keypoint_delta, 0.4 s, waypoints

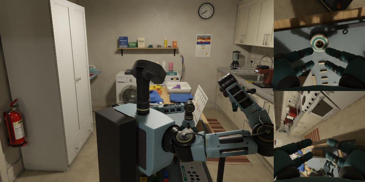R 546 346 1011, 61 61 50, -21 74 -64, 30, tips 19 -23 109, 19 23 109, -19 23 109, -19 -23 109. L 342 679 1266, -1 100 0, -97 0 23, 24, tips 19 20 110, 19 -20 109, -19 -20 109, -19 20 109. Base. Camera 738, 0 26 96, 100 1 0

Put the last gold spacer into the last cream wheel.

R500500500502497502500504497t500500500i500500500m500500501r500500500 L487507500496500503505499500t500501500i500500500m500500500r500500500 B500500500
